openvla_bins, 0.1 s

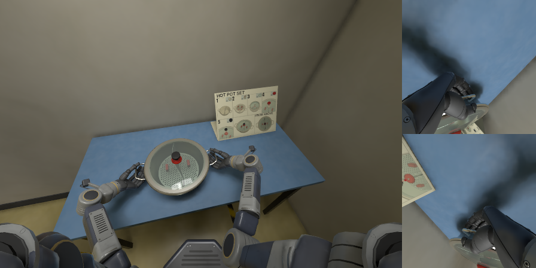R 58 99 764, -80 -47 37, -4 66 75, 21, tips 15 28 124, 21 64 126, 4 64 125, -12 65 122, -28 67 109. L -310 164 703, 44 -69 57, -2 -65 -76, 22, tips 15 -28 124, 21 -66 125, 4 -64 125, -12 -63 122, -28 -67 109. Base. Head 0 47. Camera 1490, 0 -68 -73

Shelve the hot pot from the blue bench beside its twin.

129 127 127 128 128 128 34 128 130 128 128 127 128 128 127 128 128 127 128 128 127 128 127 128 128 128 128 127 37 128 126 128 128 128 128 128 129 128 128 129 128 128 129 128 128 128 128 128 128
